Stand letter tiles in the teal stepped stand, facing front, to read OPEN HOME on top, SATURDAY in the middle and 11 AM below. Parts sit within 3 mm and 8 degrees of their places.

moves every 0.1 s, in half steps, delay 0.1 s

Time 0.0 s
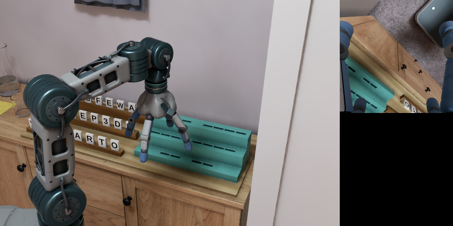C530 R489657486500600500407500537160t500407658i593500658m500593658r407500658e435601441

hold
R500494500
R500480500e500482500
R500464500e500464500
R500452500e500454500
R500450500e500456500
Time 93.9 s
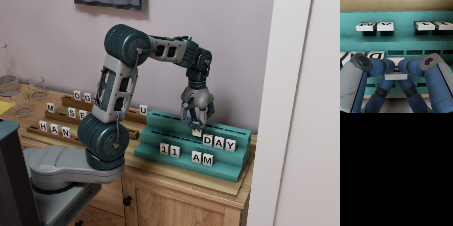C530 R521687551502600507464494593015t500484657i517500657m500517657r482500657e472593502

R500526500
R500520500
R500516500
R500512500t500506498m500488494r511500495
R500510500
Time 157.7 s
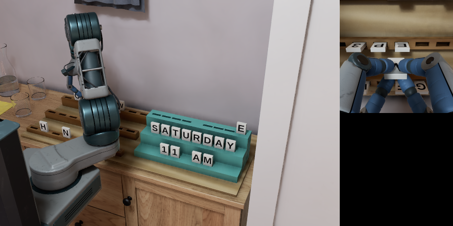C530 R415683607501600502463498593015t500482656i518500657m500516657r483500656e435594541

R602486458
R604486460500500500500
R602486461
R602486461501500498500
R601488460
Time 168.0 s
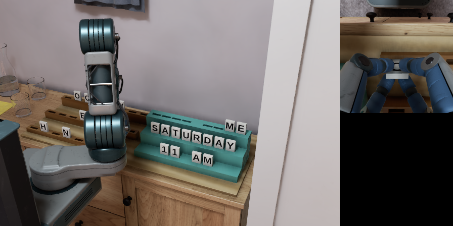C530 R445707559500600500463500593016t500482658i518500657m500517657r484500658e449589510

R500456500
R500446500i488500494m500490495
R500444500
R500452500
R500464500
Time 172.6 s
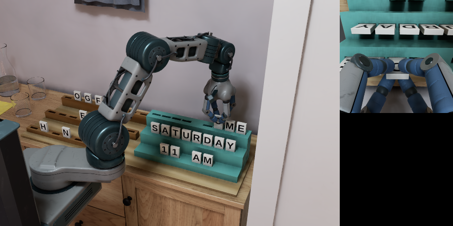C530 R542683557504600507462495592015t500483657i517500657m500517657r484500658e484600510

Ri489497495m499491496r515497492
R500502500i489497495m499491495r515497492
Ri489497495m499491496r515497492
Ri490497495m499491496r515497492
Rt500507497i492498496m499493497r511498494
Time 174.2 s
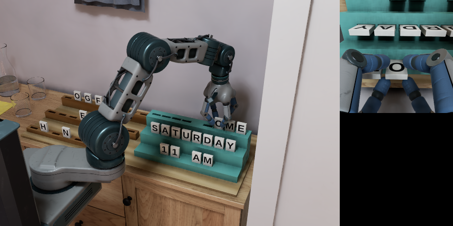C530 R542684557504600507462495592034t500474658i527500657m500526657r473500657e484601510

R498498499
R498494499
R500490500
R500484500
R498478499
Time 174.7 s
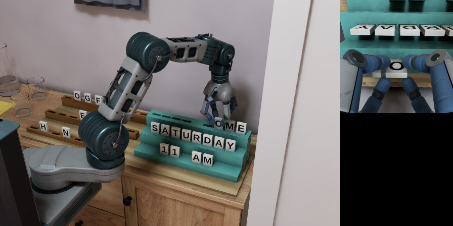C530 R541682557505600507462495592033t500474658i526500657m500526657r474500658e483600509

R492472501499500502500
R481470505
R453480511e472486490
R424494516e457480486
R404502518497500500500e450476486
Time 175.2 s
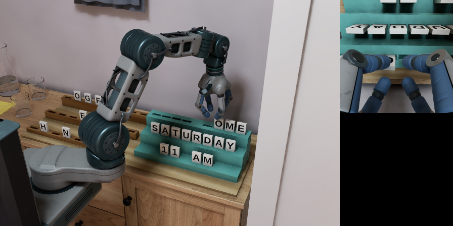C530 R532677559504600506462496592033t500474658i526500657m500526657r474500658e477597508

R393506522
R390508523
R389510521
R389510524498500503500
R389510524
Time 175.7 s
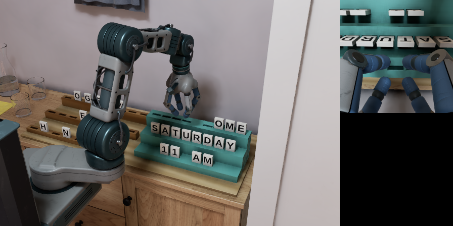C530 R503679565504600505462497593033t500474658i526500657m500526657r474500658e463591504

R389510524
R389512521
R389512521
R390512523498500503500
R390512523
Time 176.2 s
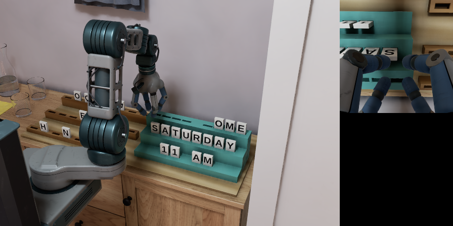C530 R473682571503600504462498593033t500474658i526500657m500526657r474500658e455588504

R389512524
R389512524
R390512523
R390514523499500502500
R390514523
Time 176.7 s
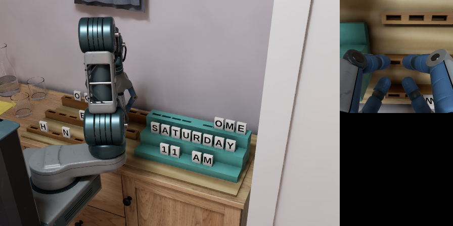C530 R444685577503600503463498593033t500474658i526500657m500526657r474500658e449588511

R390514523499500504500
R390512523e471512546
R390512523499500502500e464512548
R390514523e457512550
R389514524
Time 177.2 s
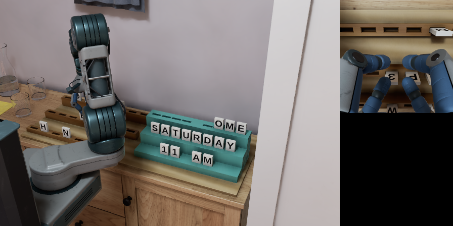C530 R414689583502600502463499593033t500474658i526500657m500526657r474500658e439590524

R390514523500500503500
R390512523
R392514524499500502500
R392514524499500502500
R399512522
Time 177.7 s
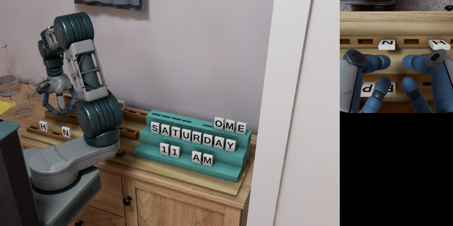C530 R385693589501600501463500593033t500474658i526500657m500526657r474500658e424594538

R414510518500500503500
R430510514
R451508510
R467504507499500502500
R485500503
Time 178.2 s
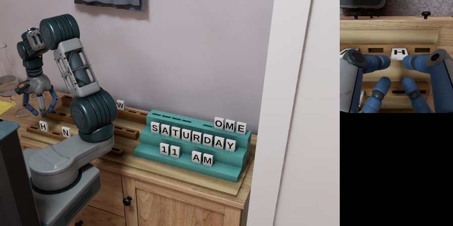C530 R368695592500600500463500593033t500474658i526500657m500526657r474500658e413598546

hold
hold
hold
hold
R501524498e500514503
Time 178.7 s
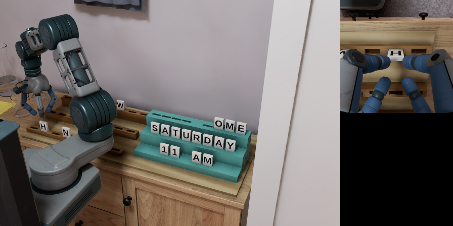C530 R367695593500600500463500593033t500474658i526500657m500526657r474500658e412598546

R501546498
R501556498
R500552500t500506500i495500500m500496500r505500500
R500540500
R500526500t500506500i495500500m500495500r505500500
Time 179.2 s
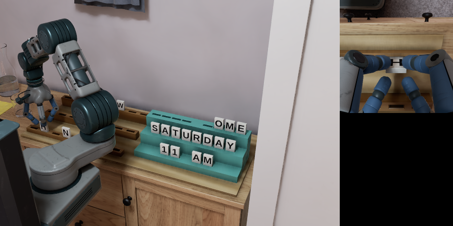C530 R368707593500600500463500593027t500478658i523500657m500524657r477500658e410603549

R501514498t500506500i495500500m500495500r505500500
Rt500506500i495500500m500495500r505500500
Rt500506499i495500500m500495500r505500500
R500498500t500500499i495500500m500499500r500500499
Rt500504498i497500499m500497499r504500498
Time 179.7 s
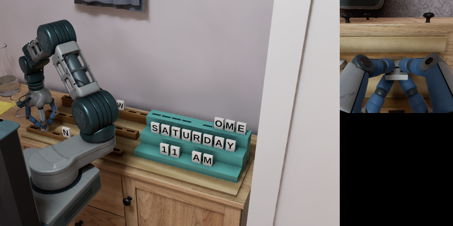C530 R368709592500600500463500593018t500483658i518500658m500520658r480500658e409603549

Rt500507496i493500496m500492496r509500495
R500494500t500510496i489500494m500488494r514500494
R500484500t500510496i489500494m500487494r514500494
R500468500m500488494
R500456500
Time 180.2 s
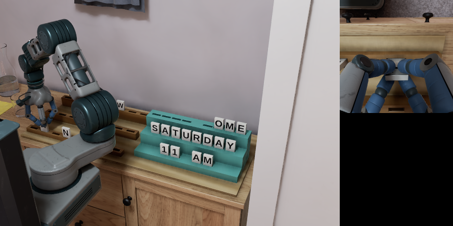C530 R368706592500600500463500593015t500485658i516500657m500518657r482500658e410602548

R500446500
R500444500
R500452500
R500464500
R500480500
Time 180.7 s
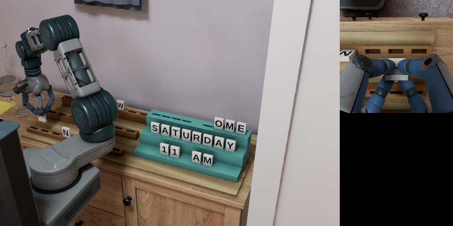C530 R368693592500600500463500593015t500485658i516500657m500518657r482500658e413598545

hold
hold
hold
R518498497
R536496493
R558492488503500500500
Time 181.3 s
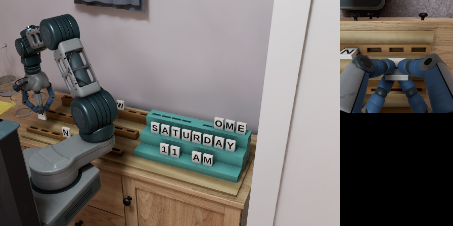C530 R370692592500600500463500593015t500485658i516500657m500518657r482500658e416597543

R574490484
R593486482
R605484481
R610482480501500498500
R611482479m499488495
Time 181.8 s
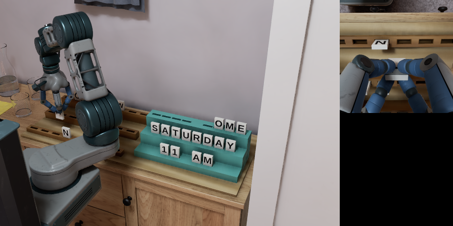C530 R393689588500600502463498593015t500485658i516500657m500518657r482500658e431591532

R611482479m499488495
R611482479500500497500m499488495
R610482480m498488494
R610482480m498488494
R610482480501500498500m498488494
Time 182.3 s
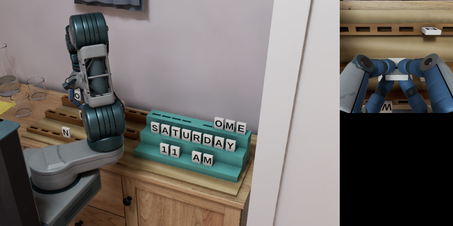C530 R422684582501600503463498593014t500485658i516500657m500518657r482500658e444588517

R611480479m498489494
R610480477m498489494
R610482480m498489494
R610482480501500498500m498488494
R610482480m498488494
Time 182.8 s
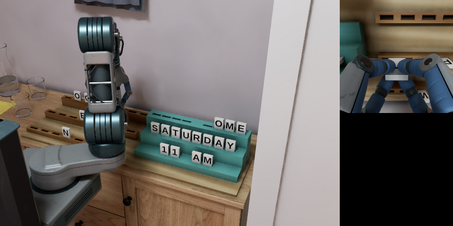C530 R452679577501600503463497593014t500485658i516500657m500518657r482500658e451587506

R610482477m498489494
R610484480501500496500m498489494e522506485
R610484480m498489494r513500493
R610482477501502498500i491500495m498489494
R610484480m498489494
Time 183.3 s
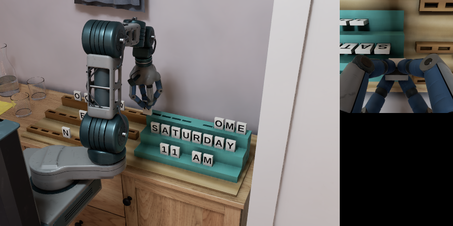C530 R482674571502600504463497593014t500485658i516500657m500518657r482500657e457589503

R610484480501500498500m498489495
R611484479m498489495r513500494
R610486480502500497500m498489495
R607488481m498489495
R602488481m498489495
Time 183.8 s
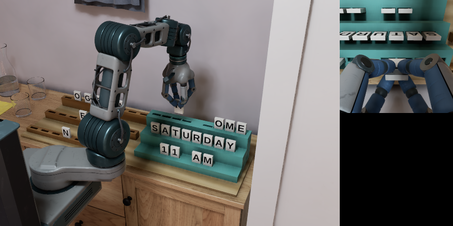C530 R511670566503600506463496593014t500485658i516500657m500518657r482500657e467592506

R589492484m498489495
R571496488m498489495
R550500491502500497500m498489495
R532502495m498489495
R515502497m498489495
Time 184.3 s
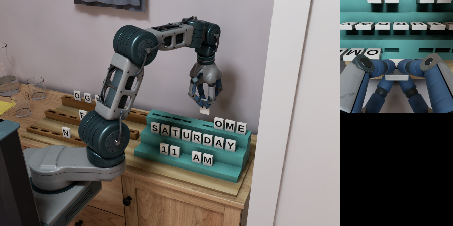C530 R531669562503600507463495593014t500485658i516500657m500518657r482500657e476595509

Rm498489495
R500500500m498489495
Ri491500496m498489495
R500502500m497489495
R498520499498502499500m497489495
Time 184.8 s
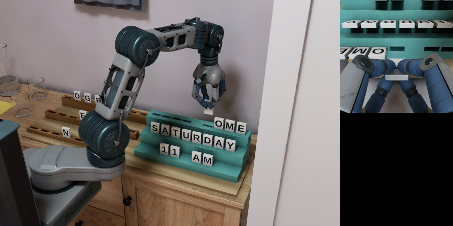C530 R532669562504600507463495593014t500485658i516500657m500518657r482500657e476596509

R498538499496502499500m497489495
R500546500m497489495e509512505
R500544500m497489495
R500534497m497489495
R500524500m497489495
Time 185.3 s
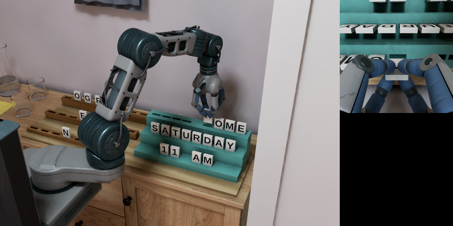C530 R532679561504600505464497593014t500485658i516500657m500518657r482500657e478598510

R499520502m497489495
R500518500m497489495
R500516500m497489495
R500514500m497489495
Rm497489495
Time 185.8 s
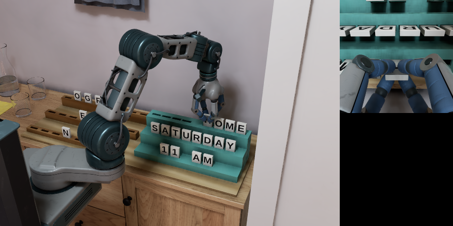C530 R532684561504600505464497593014t500485658i516500657m500518657r482500657e479599511

Rm497489495
Rm497489495
Rm497489495
Rt499507497i494500497m498492496r510500495
Rt500502499i498500499m499497499r503500499
Rt500499500i501500500m500501500r499500500
Rt500497500i503500500m500503500r497500500
Rt500495500i505500500m500505500r495500500
Rt500489499i510500500m500510500r491500499
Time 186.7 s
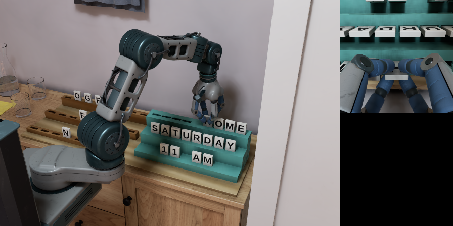C530 R532684561504600505464497593019t500482658i519500657m500520657r479500658e479599511

Rm500509500
Rt500495499i505500500m500503500r497500499
Ri501500500m500499500r501500500
Rt500501500
hold
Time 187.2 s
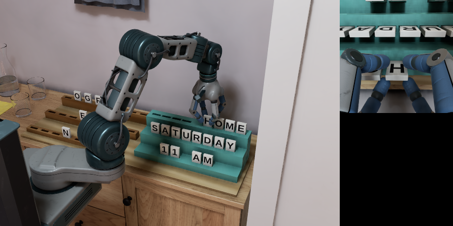C530 R532684561505600505464497593035t500473657i527500657m500527657r473500657e479599511

R498496499
R498490499
R498484499
R500478500
R493472502
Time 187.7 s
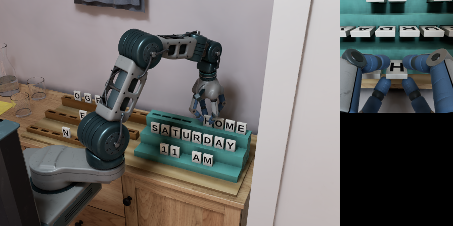C530 R532682561505600505464497593034t500474657i526500657m500526657r474500657e478598510

R480470502499500502500
R451478507
R424492511
R404500515
R394504515499500502500
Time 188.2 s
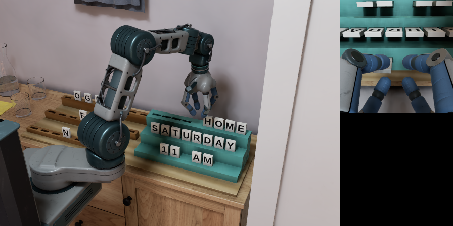C530 R520677563504600505464497593033t500474657i526500657m500526657r474500657e469593507

R389508517
R387510517
R389510517498500503500
R389510517
R389514517
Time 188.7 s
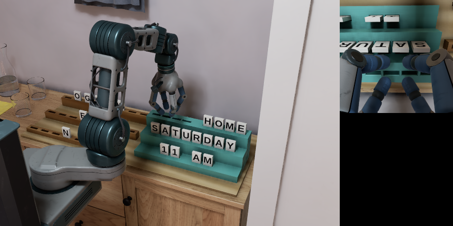C530 R490679567504600503464498593033t500474657i526500657m500526657r474500657e458589504

R388514516
R389514517499498502500
R389514517498498503500
R389516517
R391516515
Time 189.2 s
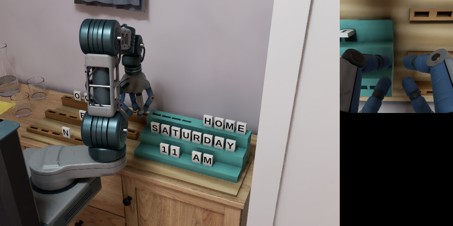C530 R461683572503600502463499593033t500474657i526500657m500526657r474500657e451587506

R391518515
R389518517
R389518517498500503500e480508538
R391518515
R392518514
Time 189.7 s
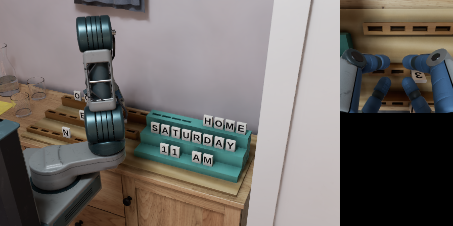C530 R431688576502600501464500593033t500474657i526500657m500526657r474500657e445589515

R391518518
R391520518500500503500
R398520516
R413518513
R431514509499498502500
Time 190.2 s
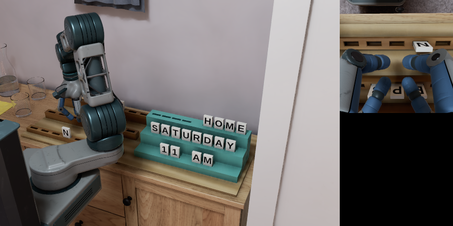C530 R403693580501600501464500593033t500474657i526500657m500526657r474500657e434591528

R451508507
R468506505
R485504503500500503500
hold
hold
